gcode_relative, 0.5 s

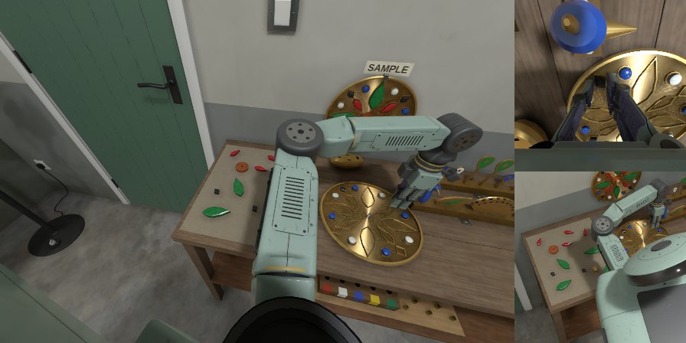R 756 -219 815, 0 0 -100, -99 -15 0, 21. Base. Camera 231 33 1305, 65 29 -70, 41 -91 0

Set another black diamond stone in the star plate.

G91 G1 X-19.6 Y40.8 Z15.7 A0.0 B-0.1 C-8.0 S27.3
